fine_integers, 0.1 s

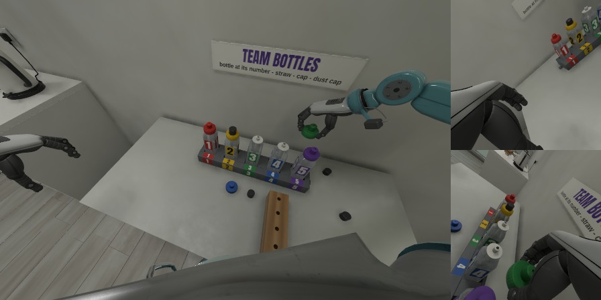R 442 -364 256, 2 2 -100, 80 61 2, 44, tips 14 15 124, 21 73 125, 4 75 126. L 397 373 293, 0 0 -100, -90 43 0, 85, tips 15 3 124, 21 -97 125, 4 -97 125. Base. Camera 128 -13 620, 61 -11 -78, -18 -98 0
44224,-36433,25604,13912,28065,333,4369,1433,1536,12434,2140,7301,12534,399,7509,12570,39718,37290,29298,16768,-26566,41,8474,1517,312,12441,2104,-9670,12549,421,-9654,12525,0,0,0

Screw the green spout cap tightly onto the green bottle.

45616,-32125,25431,11613,29103,332,2903,1550,4232,11838,2052,5567,12124,439,6461,12308,39723,37296,29285,16765,-26563,51,8450,1546,281,12482,2099,-9676,12546,421,-9714,12524,-7,7,-1
